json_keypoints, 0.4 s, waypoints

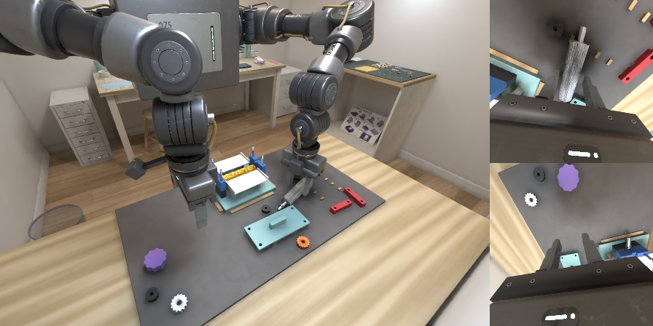R 568 -165 141, 0 -1 -100, -100 0 0, 40. L 534 151 47, -1 2 -100, 95 32 0, 45. Base. Camera 880 -238 497, -69 41 -59, 50 87 1
{"right": {"points": [568.5, -164.1, 261.1, 598.5, -164.8, 141.0, 538.2, -164.7, 141.1]}, "left": {"points": [535.7, 148.4, 167.1, 565.3, 161.5, 47.1, 503.7, 141.1, 47.2]}, "base": [0.0, 0.0, 0.000]}

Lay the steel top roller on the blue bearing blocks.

{"right": {"points": [568.0, -164.2, 261.9, 597.9, -164.9, 141.8, 537.7, -164.8, 141.9]}, "left": {"points": [535.7, 148.4, 151.1, 565.3, 161.5, 31.1, 503.7, 141.1, 31.2]}, "base": [0.0, 0.0, 0.001]}
